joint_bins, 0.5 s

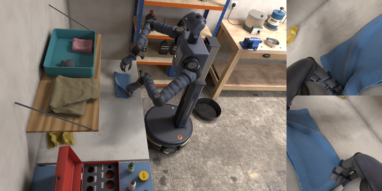R joints 73 51 -95 116 44 -51 49, 497 -132 866, 0 0 -100, 86 51 0, 29, tips 15 25 124, 21 69 126, 4 69 125, -13 70 121, -27 72 109. L joints 67 37 -100 117 23 -82 99, 479 111 820, 3 0 -100, -99 -13 -3, 2, tips 15 -35 126, 21 -52 126, 4 -52 125, -13 -47 122, -28 -49 109. Torso joints 695. Base. Camera 673 1385 2204, -16 -66 -73, -99 9 13

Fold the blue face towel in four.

128 128 128 129 128 128 128 79 128 128 128 128 128 128 128 128 128 128 128 128 128 128 128 130 129 130 129 133 130 124 0 129 126 126 128 130 127 129 129 128 128 128 128 128 128 128 128 128 128 128
